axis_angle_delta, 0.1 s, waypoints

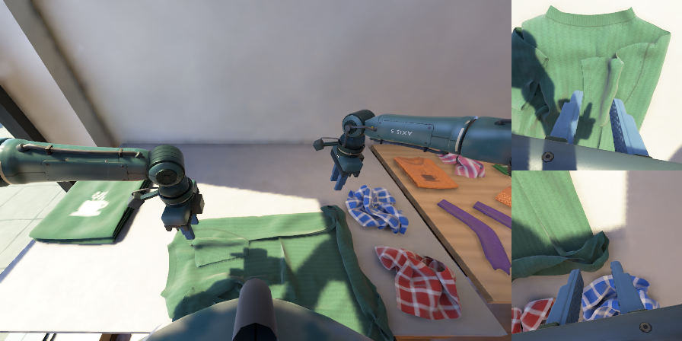R 564 -262 959, 0 0 -100, 100 0 0, 33. L 393 164 963, 0 -1 -100, 100 1 0, 33. Base. Head 0 41. Camera 113 0 1406, 75 0 -66, 0 -100 0

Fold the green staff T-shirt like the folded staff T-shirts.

right position: 0.0 0.0 -1.6; rotation: 0.69 0.03 -0.72 0.4
left position: 0.0 0.0 -1.6; rotation: 0.63 -0.49 -0.61 0.7
base: 0.0 0.0 0.0
head: 0.0 0.7
